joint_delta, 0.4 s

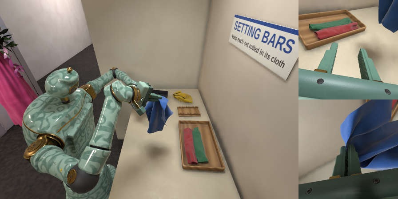R joints 116 31 -60 98 97 -87 -24, 605 -54 405, 73 50 -47, -44 -18 -88, 2. L joints 114 71 -102 124 -119 22 22, 564 177 183, 66 -66 -35, -70 -71 1, 40. Torso joints 227. Base. Camera 614 -609 786, -7 82 -57, 100 5 -5

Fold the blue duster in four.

R500500500500500500499498 B500500500
